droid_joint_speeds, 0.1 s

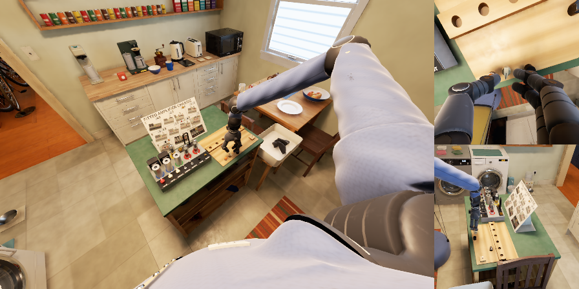R joints 98 41 -132 103 -53 -2 -123, 726 -298 926, -1 0 -100, 3 -100 0, 23, tips 0 -24 177, 15 22 178, -15 22 178. Torso joints 899. Base. Head -17 49. Camera 148 -15 1714, 62 -20 -76, -29 -96 1

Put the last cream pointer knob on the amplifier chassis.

[-0.17, 0.03, 0.15, -0.07, -0.06, -0.08, -0.07, 0.85, 0.000, 0.000, 0.000, 0.000, 0.000, 0.000, 0.000, 0.000, 0.000, 0.009, 0.000, 0.000, 0.00, 0.00, 0.00]
